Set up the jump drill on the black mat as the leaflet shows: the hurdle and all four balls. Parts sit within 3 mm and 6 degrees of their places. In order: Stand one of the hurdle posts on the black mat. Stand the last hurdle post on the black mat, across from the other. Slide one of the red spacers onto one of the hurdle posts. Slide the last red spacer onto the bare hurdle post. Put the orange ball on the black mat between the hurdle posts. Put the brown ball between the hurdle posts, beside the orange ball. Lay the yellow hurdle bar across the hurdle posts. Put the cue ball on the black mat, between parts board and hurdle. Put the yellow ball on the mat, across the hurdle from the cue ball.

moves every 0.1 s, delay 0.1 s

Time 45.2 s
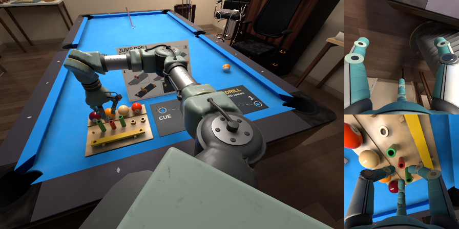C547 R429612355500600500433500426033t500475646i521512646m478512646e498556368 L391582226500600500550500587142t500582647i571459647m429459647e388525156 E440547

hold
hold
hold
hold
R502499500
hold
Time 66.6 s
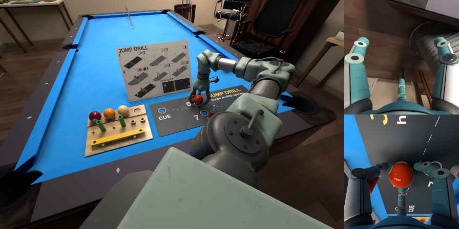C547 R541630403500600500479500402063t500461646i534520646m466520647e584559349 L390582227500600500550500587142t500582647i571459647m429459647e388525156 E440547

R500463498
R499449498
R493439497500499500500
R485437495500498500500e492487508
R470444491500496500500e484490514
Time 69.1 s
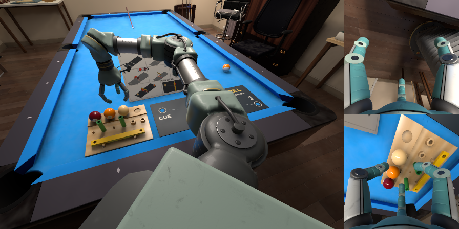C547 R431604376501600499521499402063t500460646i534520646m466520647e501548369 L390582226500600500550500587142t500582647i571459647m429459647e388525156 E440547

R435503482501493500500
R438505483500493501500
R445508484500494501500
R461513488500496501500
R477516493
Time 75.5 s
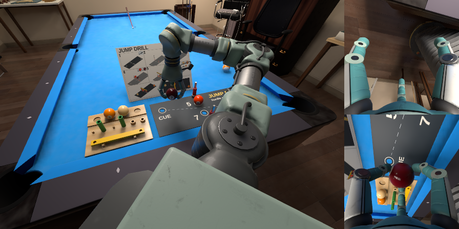C547 R507599379500600500494500400052t500467646i529517646m471517646e573552358 L390582227500600500550500587142t500582647i571459647m429459647e388525156 E440547

R568494506500507499500
R568494506500507500500e543503463
R568494506500507500500e539502464
R564497505500507500500
R557501504500506499500
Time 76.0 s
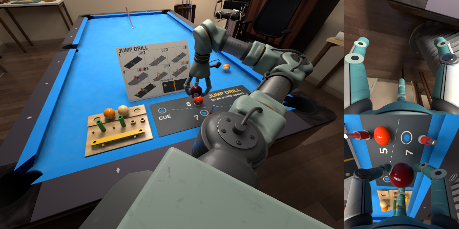C547 R535598382499600499483499401052t500467646i529517646m471517646e592553342 L390582227500600500550500587142t500582647i571459647m429459647e387525156 E440547

R541508503500504499500
R525513501500503499500
R511514500
R504511500
R502507499501500500500
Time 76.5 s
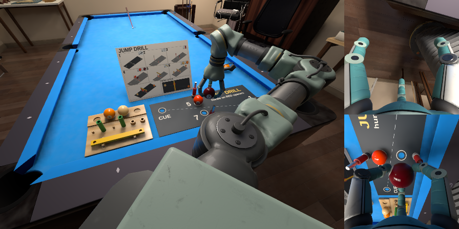C547 R546603383500600499479499402052t500467646i529517646m471517646e597554336 L390582227500600500550500587142t500582647i571459647m429459647e387525157 E440547

R501504499
R501501498
hold
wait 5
R499497498
hold
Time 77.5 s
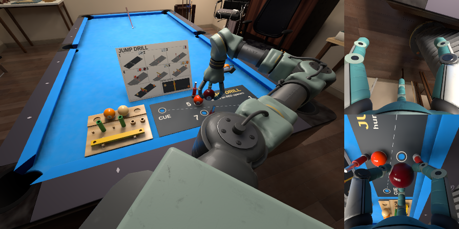C547 R547604383500600500479500402052t500467646i529517646m471517646e597554335 L390582227500600500550500587142t500582647i571459647m429459647e387525156 E440547

hold
Rm513491495
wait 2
R501505499
R501513499e499511500
R501524498e500515499
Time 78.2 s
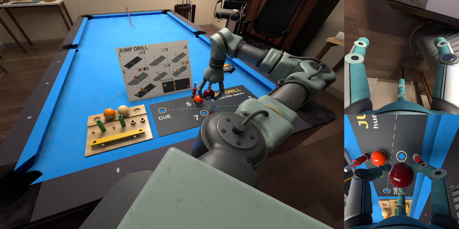C547 R547605383500600500479500402052t500466646i529517646m470517646e597555335 L390582227500600500550500587142t500582647i571459647m429459647e387525157 E440547

R501532499
R501538498
R500539499
R500537498
R500533499e499514499
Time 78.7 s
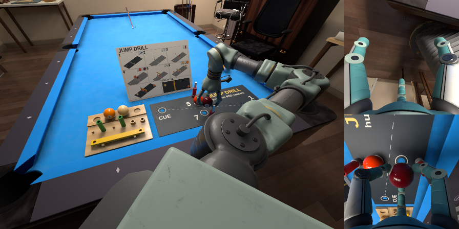C547 R547620383500600500479500402052t500466646i529517646m470517646e597561335 L390582227500600500550500587142t500582647i571459647m429459647e387525156 E440547

R500525499
R500518499
hold
hold
hold
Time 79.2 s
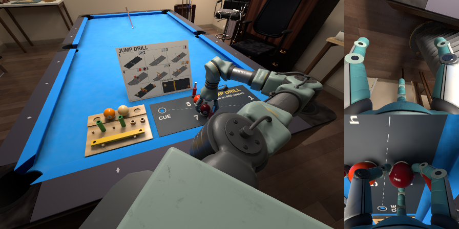C547 R547630383500600500479500402052t500466646i529517646m470517646e597565334 L390582227500600500550500587142t500582647i571459647m429459647e387525156 E440547

hold
R500499499t500505499i493496498m507496498
Rt500499500i499500500m501500500
Rt500498500i501501500m499501500
Rt500497500i502501500m498501500
Rt500497500i503502500m497502500
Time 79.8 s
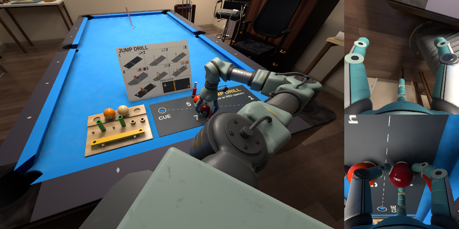C547 R547630383500600500479500402057t500464646i531518646m468518647e597565335 L390582227500600500550500587142t500582647i571459647m429459647e387525157 E440547

R501498499t500497500
Ri502501500m497501500
Ri502501500
R500493498t500499500
R500484498m500501500
R500470498
R500454499e501484502
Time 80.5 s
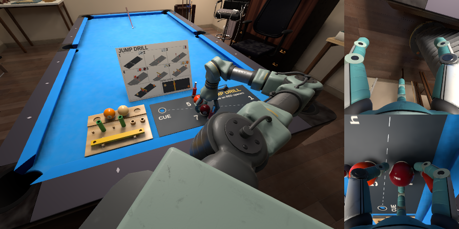C547 R547627383500600500479500402063t500461646i534520646m466520647e597563334 L390582227500600500550500587142t500582647i571459647m429459647e387525157 E440547

R496442497e499482504
R489435494500499500500e496480508
R476440488500497500500
R462452482500494500500
R449469476500492500500
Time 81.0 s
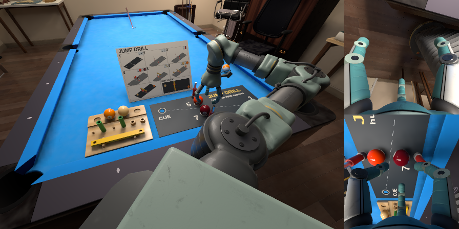C547 R542605381500600500481500402063t500461646i534520646m466520647e595556338 L390582227500600500550500587142t500582647i571459647m429459647e387526157 E440547

R440484473500491500500
R437496471500490500500
R435501471500490500500e460501537
R436503471500490501500
R436503471499491501500
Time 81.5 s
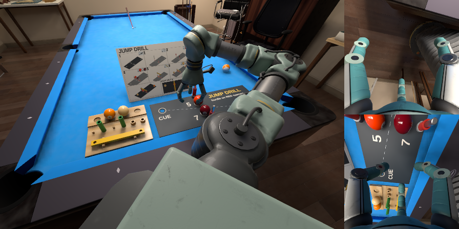C547 R517600370501600501495501400063t500461646i534520646m466520647e581554353 L390582227500600500550500587142t500582647i571459647m429459647e388526157 E440547

R436503470499491501500
R436504470500490500500
R435504470500490500500
R436504470500490500500
R436504471500490501500
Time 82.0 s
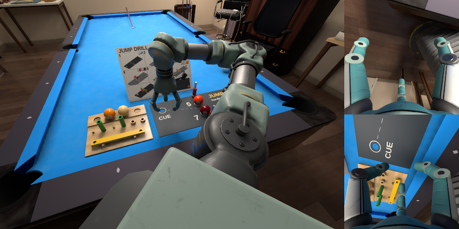C547 R489602358501600500509500400063t500461646i534520646m466520647e555550367 L390582227500600500550500587142t500582647i571459647m429459647e388525157 E440547

R436503471500490501500
R436504471500490501500e425495513
R435503470500490501500e424494508
R439505472500491501500
R445507475500492501500
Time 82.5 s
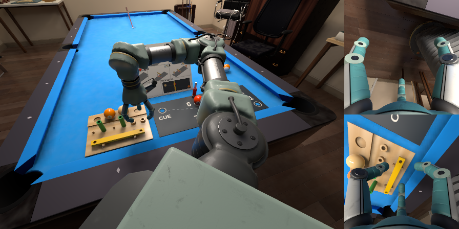C547 R462604346500600500523500403063t500461646i534520646m466520647e524547372 L390582227500600500550500587142t500582647i571459647m429459647e388525156 E440547

R458511480500494500500
R472514486500496500500
R486515492
R494513497500499501500
R499510499
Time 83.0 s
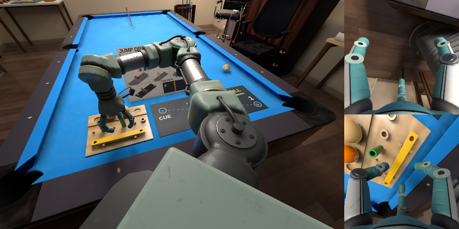C547 R447610340501600500530500405063t500461646i534520646m466520647e510550371 L391582226500600500550500587142t500582647i571459647m429459647e388525156 E440547

R500507499
R501504499
R501502499
hold
R501500500
